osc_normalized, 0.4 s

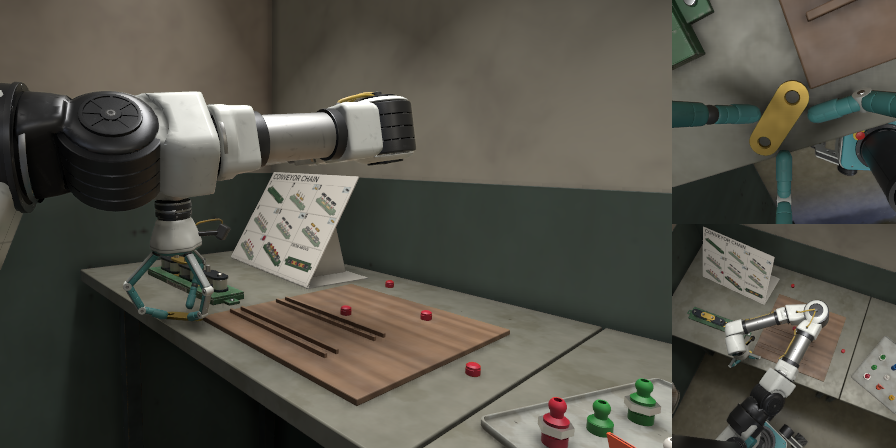R 332 -293 -14, 9 -6 -99, -85 51 -11, 46, tips 0 -29 167, 25 15 167, -26 15 168. Base. Camera -530 -242 285, 92 -37 -13, -37 -93 2

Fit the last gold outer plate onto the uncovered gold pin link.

[0.000, -0.002, -0.017, 0.000, 0.000, 0.000, 0.49, 0.000, 0.013, 0.003, -0.010, -0.008, 0.004, 0.013, -0.007, 0.001, 0.000, 0.000, 0.000]
